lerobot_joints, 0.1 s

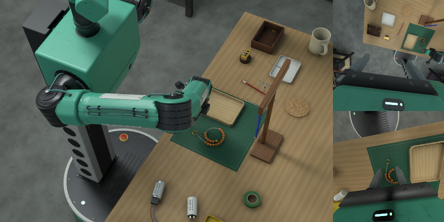R joints 106 -8 -127 104 -76 49 103, 396 96 104, -7 -2 -100, 5 100 -2, 40. L joints -1 123 19 94 125 -102 13, 450 516 560, 0 0 -100, 0 -100 0, 110. Torso joints 717. Base. Camera 840 -857 1722, -29 48 -83, 89 44 -5
{"right_j1.pos": 106.2, "right_j2.pos": -7.5, "right_j3.pos": -126.9, "right_j4.pos": 104.3, "right_j5.pos": -75.9, "right_j6.pos": 49.0, "right_j7.pos": 102.8, "right_grip.pos": 37, "left_j1.pos": -1.0, "left_j2.pos": 123.4, "left_j3.pos": 18.5, "left_j4.pos": 93.6, "left_j5.pos": 125.3, "left_j6.pos": -102.2, "left_j7.pos": 13.5, "left_grip.pos": 100, "t1.pos": 717.0, "forward.pos": 0.0, "left.pos": 0.0, "turn_left.pos": 0.0}

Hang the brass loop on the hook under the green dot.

{"right_j1.pos": 101.5, "right_j2.pos": -7.3, "right_j3.pos": -128.0, "right_j4.pos": 104.9, "right_j5.pos": -85.0, "right_j6.pos": 48.3, "right_j7.pos": 119.2, "right_grip.pos": 37, "left_j1.pos": -1.1, "left_j2.pos": 123.4, "left_j3.pos": 18.5, "left_j4.pos": 93.6, "left_j5.pos": 125.3, "left_j6.pos": -102.1, "left_j7.pos": 13.5, "left_grip.pos": 100, "t1.pos": 717.9, "forward.pos": 0.0, "left.pos": 0.2, "turn_left.pos": 0.0}
